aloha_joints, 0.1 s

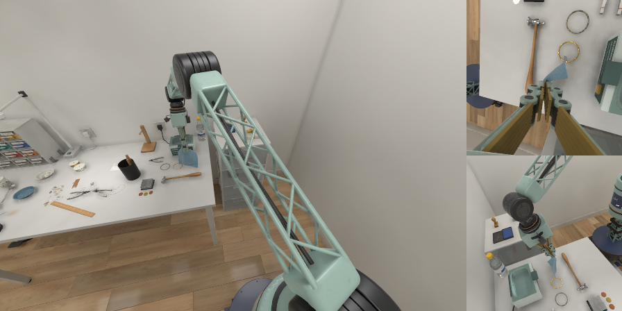R joints -20 62 58 6 75 108, 898 356 173, -27 0 -96, 96 0 -27, 2. Torso joints 144. Camera 61 194 830, 73 -14 -67, -19 -98 0
[-0.354, 1.075, 1.014, 0.101, 1.312, 1.885, 0.01, 0.144]

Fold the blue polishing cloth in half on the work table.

[-0.354, 1.062, 1.029, 0.102, 1.309, 1.885, 0.00, 0.143]
